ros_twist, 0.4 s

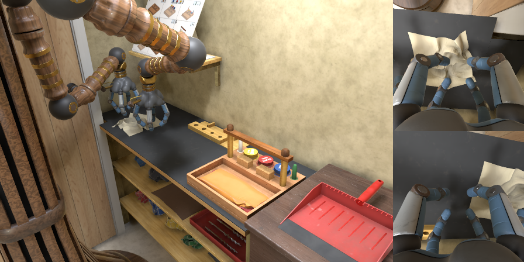R 528 248 860, 2 9 -100, 61 79 9, 64, tips 0 -42 179, 42 0 179, 0 42 179, -42 0 179. L 506 459 875, 1 -2 -100, -76 65 -2, 64, tips 0 42 179, 42 0 179, 0 -42 179, -42 0 179. Base. Camera -172 -1010 1531, 54 71 -46, 78 -63 -5

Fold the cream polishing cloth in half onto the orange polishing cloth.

right_twist: {linear: {x: 0.000, y: 0.000, z: 0.000}, angular: {x: 0.00, y: 0.00, z: 0.00}}
right_gripper: {position: 0.065}
right_thumb: {thumb_x: 0.000, thumb_y: -0.005, thumb_z: 0.001}
right_index: {index_x: 0.008, index_y: 0.000, index_z: 0.003}
right_middle: {middle_x: 0.000, middle_y: 0.005, middle_z: 0.001}
right_ring: {ring_x: -0.006, ring_y: 0.000, ring_z: 0.003}
left_twist: {linear: {x: 0.000, y: 0.002, z: 0.010}, angular: {x: 0.00, y: 0.00, z: 0.00}}
left_gripper: {position: 0.065}
left_thumb: {thumb_x: 0.000, thumb_y: 0.000, thumb_z: 0.000}
left_index: {index_x: 0.000, index_y: 0.000, index_z: 0.000}
left_middle: {middle_x: 0.000, middle_y: 0.000, middle_z: 0.000}
left_ring: {ring_x: 0.000, ring_y: 0.000, ring_z: 0.000}
cmd_vel: {linear: {x: 0.000, y: 0.000}, angular: {z: 0.000}}
